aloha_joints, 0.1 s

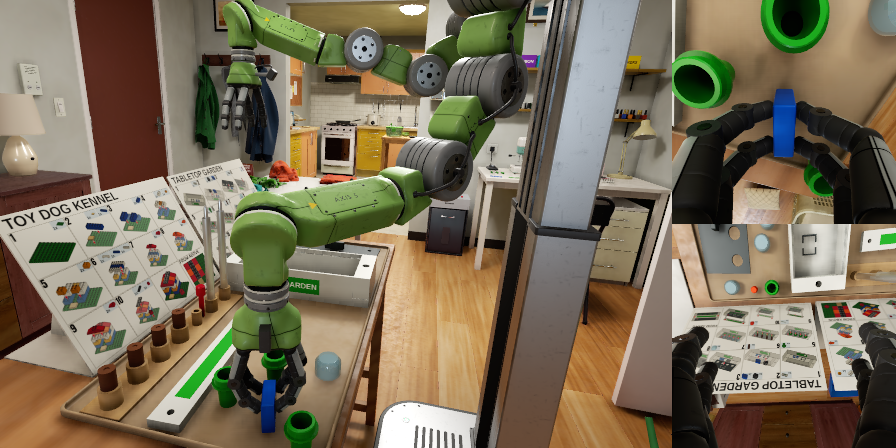R joints -16 41 55 12 126 140 52, 635 -39 402, 0 0 -100, 0 100 0, 126, tips 18 -74 147, 18 74 147, -18 74 147, -18 -74 147. L joints 49 -7 34 58 32 -103 4, 338 495 51, 0 0 -100, -94 -35 0, 14, tips 18 15 146, 18 -15 146, -18 -15 146, -18 15 146. Torso joints 836. Base. Camera 140 927 453, 23 -93 -29, -97 -25 3
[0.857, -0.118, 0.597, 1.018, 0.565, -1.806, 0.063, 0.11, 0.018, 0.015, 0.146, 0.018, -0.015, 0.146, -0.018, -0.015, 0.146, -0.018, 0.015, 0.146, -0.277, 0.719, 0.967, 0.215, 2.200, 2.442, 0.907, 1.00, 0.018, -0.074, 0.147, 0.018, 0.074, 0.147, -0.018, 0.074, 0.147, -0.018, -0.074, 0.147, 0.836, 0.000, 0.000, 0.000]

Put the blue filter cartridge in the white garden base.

[0.854, -0.151, 0.646, 1.049, 0.597, -1.874, 0.080, 0.00, 0.018, -0.001, 0.138, 0.018, 0.008, 0.134, -0.018, 0.009, 0.135, -0.018, -0.009, 0.134, -0.277, 0.718, 0.969, 0.215, 2.200, 2.443, 0.906, 1.00, 0.018, -0.074, 0.147, 0.018, 0.074, 0.147, -0.018, 0.074, 0.147, -0.018, -0.074, 0.147, 0.836, 0.000, 0.000, 0.000]
